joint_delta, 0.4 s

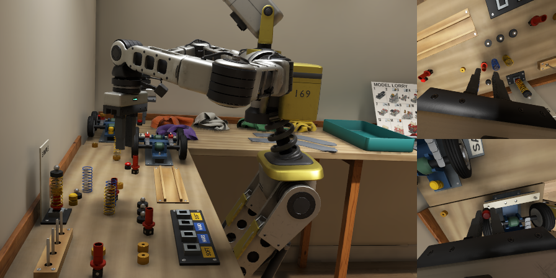R joints 106 60 -112 107 -85 80 -51, 425 -287 103, 0 0 -100, -99 -10 0, 18. L joints 87 66 -80 110 -89 97 16, 408 301 150, 0 0 -100, 48 88 0, 26. Torso joints 372. Base. Camera 291 1311 384, -8 -98 -21, -100 6 7

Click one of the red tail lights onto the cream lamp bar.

R482505493507484482510482 L500500500501500500501500 B500500500
